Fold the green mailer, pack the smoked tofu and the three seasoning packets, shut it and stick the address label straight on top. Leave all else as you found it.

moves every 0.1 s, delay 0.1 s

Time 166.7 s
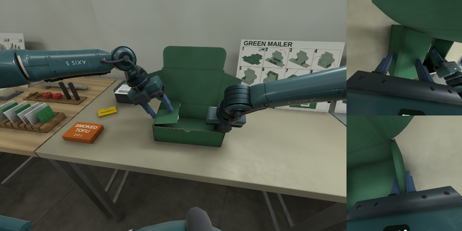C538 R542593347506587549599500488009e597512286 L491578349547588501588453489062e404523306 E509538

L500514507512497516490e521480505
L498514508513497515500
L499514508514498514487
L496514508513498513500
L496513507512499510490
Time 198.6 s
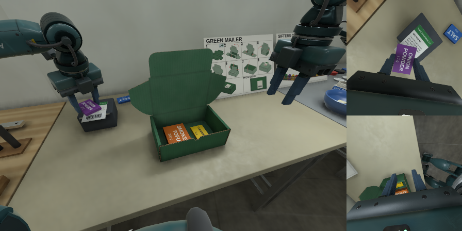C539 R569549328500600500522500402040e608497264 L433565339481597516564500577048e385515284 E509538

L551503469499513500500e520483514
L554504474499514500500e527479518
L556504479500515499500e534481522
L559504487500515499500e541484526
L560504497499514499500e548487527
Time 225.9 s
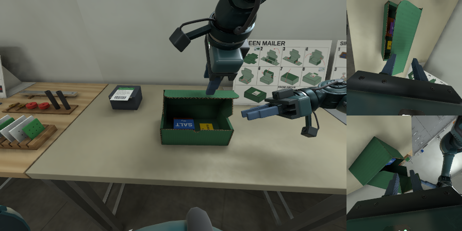C539 R551564328407535496487455411030e627544258 L525542334502589545501455589043e448486295 E509538

R505504514515491474500 L512500505
R506504514515491474500e488475517 L504499502501501500500
R506505514514491474500
R505505514514492475470
R500508513512494480500
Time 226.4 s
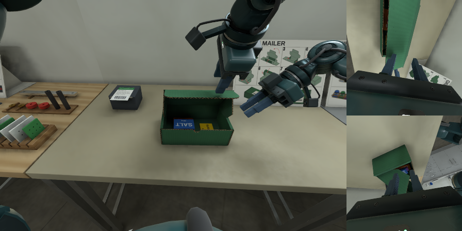C539 R554566336432573496490485402030e621532269 L530542336502589545504455589043e456488297 E509538

R494512511508495485500
R488516507504498492500
R485517502
R490511500
hold
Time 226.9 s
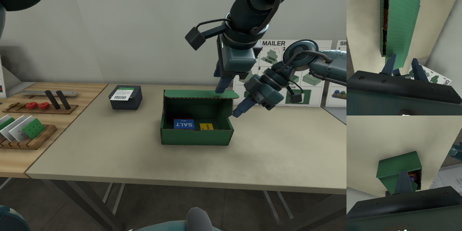C539 R551573340450587503495500400000e616529274 L530542336502589545504455589043e456488297 E509538

hold
hold
R498505504500498500500
R496511508500497500500 L500501501
R497513507 L503506505500498500500
R499511503 L505512508500497500500
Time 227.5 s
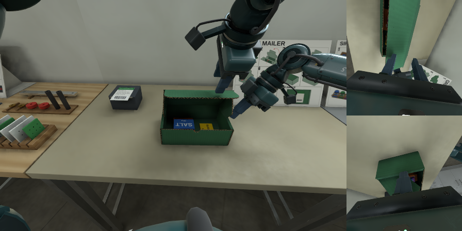C539 R549576342450587501498500400000e615530277 L530542336502589545504454589043e455488297 E509538

R500511500 L504518504
R500511500 L502522499
R500512500 L501525498
L501526500
L501526503
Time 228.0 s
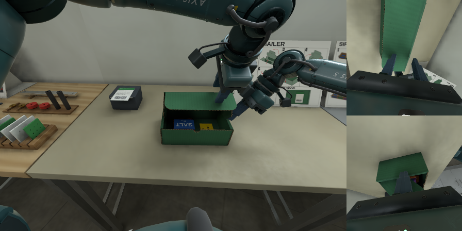C538 R549579343449586502498501400000e615532278 L532550337501589546502454589043e458491300 E509538

L501525505
L501525507
L501523508
L501521506
L500520503e504504501
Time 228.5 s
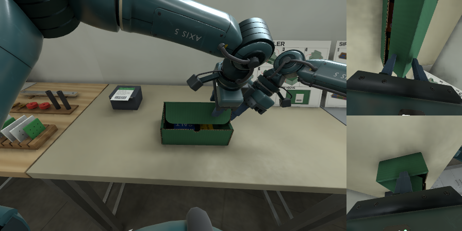C538 R548579343449586502498501400000e615532278 L532563338501589545502455589043e460496303 E509538

L500518500
L500516498500500500514
L500513492
L499509487
L500509486
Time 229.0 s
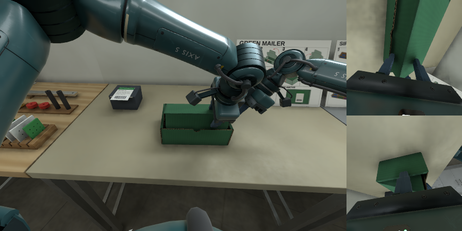C538 R548578343449586502498501400000e615532277 L532572335501589545502455589056e461497303 E509538

L500512487
L500514491
L500515496
L501513499
L501512500
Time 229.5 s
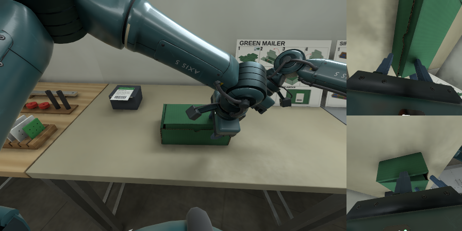C538 R548578343449586502498501400000e615532277 L532577330501589546502454589058e463497303 E509538

L500510501
L500509501
hold
hold
R501503499 L500492501
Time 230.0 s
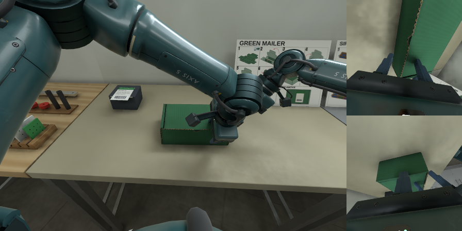C538 R548578343449586502498501400000e615532278 L532581329501589546502454589058e464499304 E509538

R502493499e499490499 L500481501
R504482500500500499500 L497473502
R506472502503501499500 L491473503501500500474
R512465505505503500500 L476481510504500500500
R517461507507504500500 L460492516506500500500e465487496
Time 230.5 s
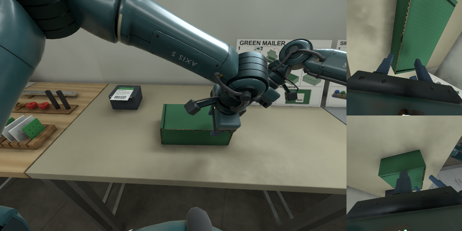C539 R550571343450587503497502400000e614528276 L530572330501589546502454589055e459495302 E509538

R515466507507504500500 L450497520508500500500e458488495
R511475504505503500500 L446499522508500500500e454493495
R506487502 L445500522508500500500e453497495
R501497501501500500500 L445500522508500500500e452500493
R499500501 L446500522508500500500
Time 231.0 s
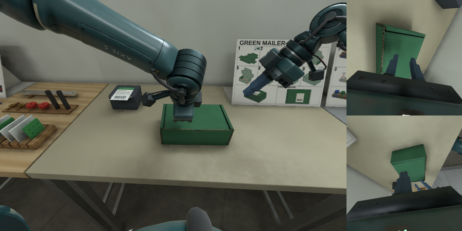C539 R557556346450586515491512401000e617523272 L503569340502582558502442582032e436490299 E509538

L446501521508500500500e444519496
L446501521508501500500e435537499
L444503521508500500500e435546495
L445504521508500500500e440547487
L446506521508500500500e446548480
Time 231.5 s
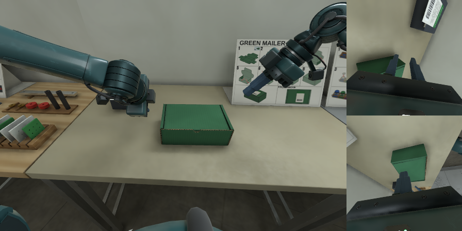C539 R557556346450586515491512401000e617523272 L476570351503573568503432573032e403504296 E509538

L447507521507500500500e454543474
L450507520507500500500e463539472
L460506515506499501500e473528476
L473504510504499500500
L487501505502500500500
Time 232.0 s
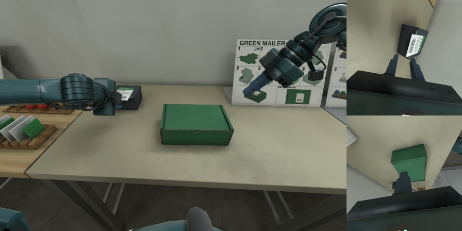C539 R557556346450586515492512401000e617523272 L448573361504563578502422563032e380526282 E509538

hold
L500500500
hold
L500501501
L500505508
L500509516500501500500
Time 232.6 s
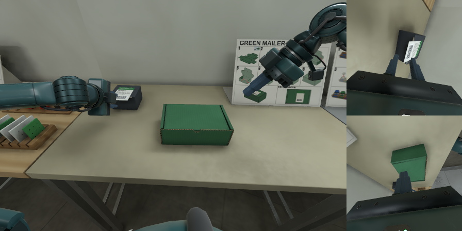C539 R557556346450586515491512401000e617523272 L443573363503560580503420560032e379528280 E509538

L500509520
L499507519
L500503517
L501501515501500500468
L501498511
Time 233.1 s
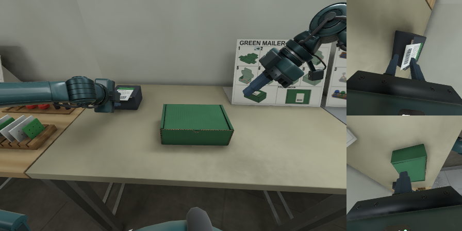C539 R557556346450586515491512401000e617523272 L443577372504561579503420561032e382527285 E509538

L500497505
L500494504
L500496507
hold
hold
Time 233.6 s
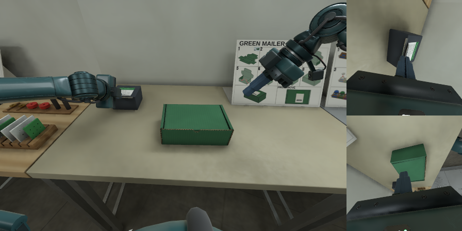C538 R557556346450586515492512401000e617523272 L443574376504559581503419559000e383527287 E509538

R500501501
hold
L500507503498500500500
hold
hold
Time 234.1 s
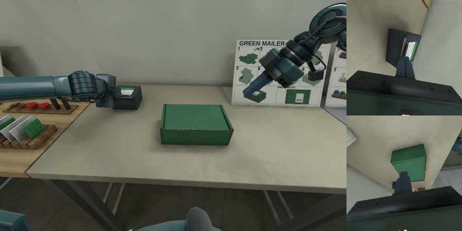C538 R557556346450586515491512401000e617523272 L443574376504559581503419559000e383527287 E509538

L500500506
L499493508
L499486511499501500500e504491502
L500482507e503489500
L501477503e502490499
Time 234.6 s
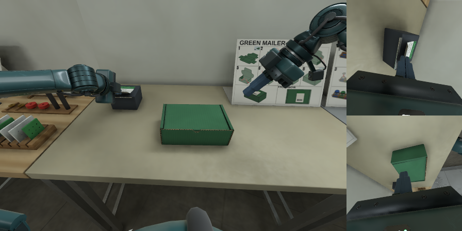C539 R557556346450586515491512401000e617523272 L443571379504561579503420560000e384524287 E509538

L500476500e501491497
L501471493
L505468485
L519474479
L534484477500499500500
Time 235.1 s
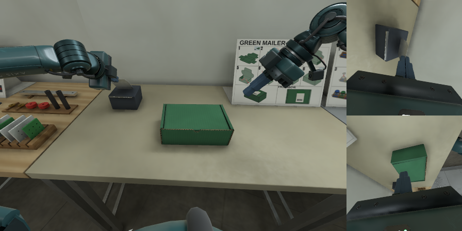C539 R557556346450586515491512401000e617523272 L443558378505560580504420560000e384519285 E509538

L546492478e523479517
L551497479500499500500e530477521
L553500478e535479523
L553501478e540481523
L553500478500499500500e544481521
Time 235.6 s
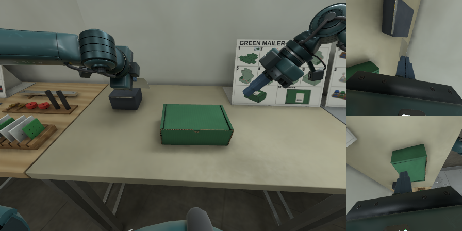C539 R557556346450586515491512401000e617523272 L465552366504560580503420560000e397509293 E509538

L553500478e547483519
L553500477e550485517
L553499477e552487514
L553499478e554489510
L552500478500499500500e555492506
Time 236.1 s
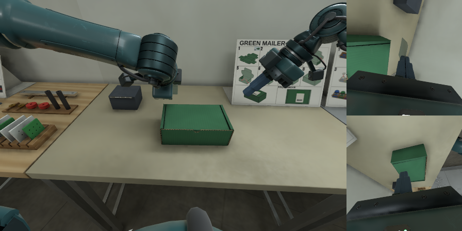C539 R557556346450586515491512401000e617523272 L497552352503561579502420561000e423500304 E509538

L549500479e553495503
L544500481e546497500
L532500487
L520500492500500499500
L509500496
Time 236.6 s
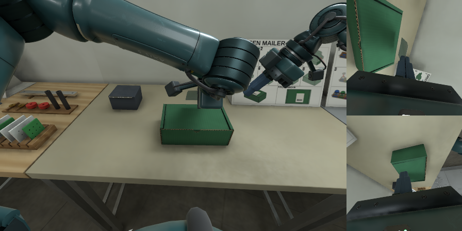C539 R557556346450586515491512401000e617523272 L521551342501561579502421561000e449497305 E509538

hold
hold
hold
hold
L498508504
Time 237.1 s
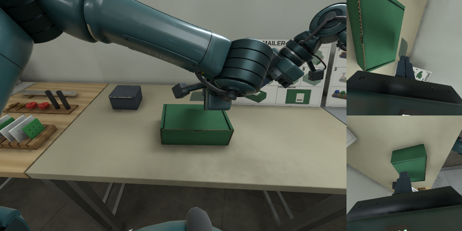C539 R557556346450586515492512401000e617523272 L524551341502561579501421561000e451497305 E509538

L496516507500499501500
L497517506
L499514501
L500514495
R498500501500500499500 L500514491
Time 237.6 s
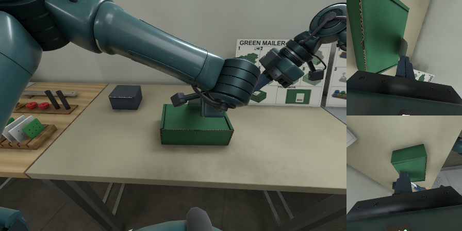C539 R557556346450586515491512401000e617523272 L523559343500561579501421561000e452500307 E509538

R491504504499500495500 L500515490
R480508507498500491500 L500516490
R467512512496499486500 L499516492
R458515515495499481500 L499516494
R453516517495499478500 L499515495500500500500
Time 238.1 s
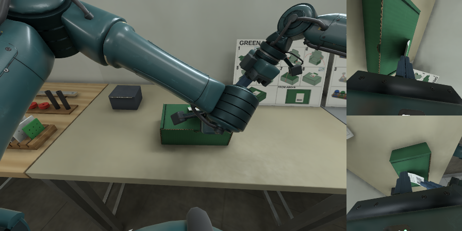C539 R546560350465593510495509401000e608520280 L523567337500561579501421561000e455503308 E509538

R453517516495499478500 L500512497
R458519514496499481500 L500507498
R466521511497500485500 L500503499
R481524505498500491500e466505510
R493526500
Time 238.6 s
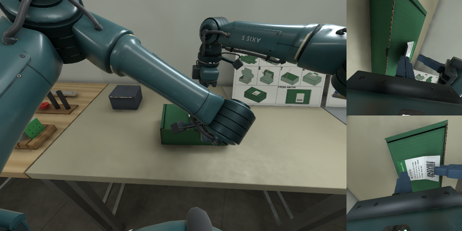C539 R524571357499600502498502400000e573516297 L523572336501561579501421561000e457505309 E509538

R500522499
R501516500
R500509500
hold
hold
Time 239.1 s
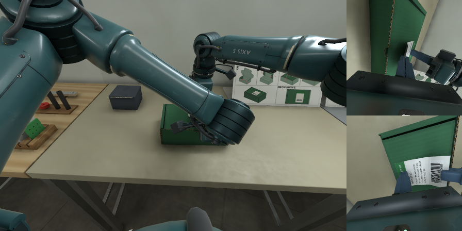C539 R523578357500600503498503400000e571519298 L523572337501560580501420560000e457506309 E509538

hold
L500500500500500500512
hold
hold
hold
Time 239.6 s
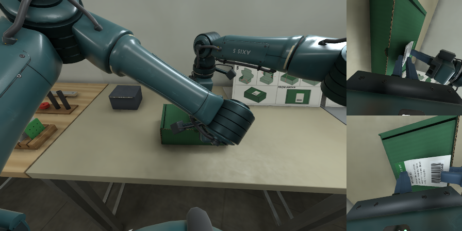C539 R523577357500600503498503400000e571519298 L523571336501560580501420560010e457506309 E509538

L501500499
L501496493
L499492486
L492490483498501501500
R500507500 L484489485496502501528
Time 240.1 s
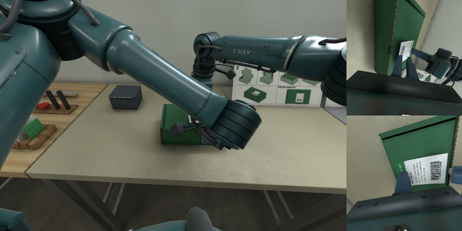C539 R523577357500600503498503400000e571519298 L523570333501560580501420560012e457504309 E509538

R500500498 L469489491493503500500e461488497
R500494495 L456489495491504500500
R500494487 L449489496489505501500
R500498481 L448488495489505501500
R500506486 L449488496489505501500
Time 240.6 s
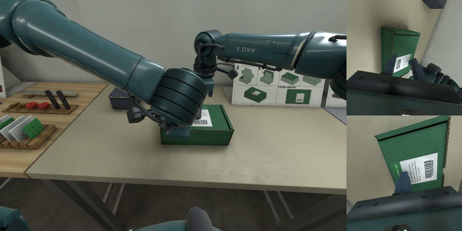C539 R524576353500600502498502400000e573517297 L501563327506572569507431572040e433500306 E509538

R500511494 L452489496489505501500
R500502497 L463493497491504501500e452509478
R500494494 L476495498495502501500
R500493487 L489497500
R500499481 L496499500499500500500
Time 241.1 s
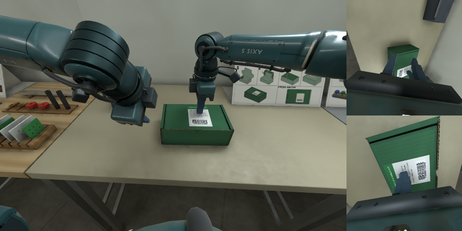C539 R523576349500600502498502400000e577516296 L482558325510581558513442580040e403504295 E509538

R500507486
R500511493
R500502496
R500493493
R499493486
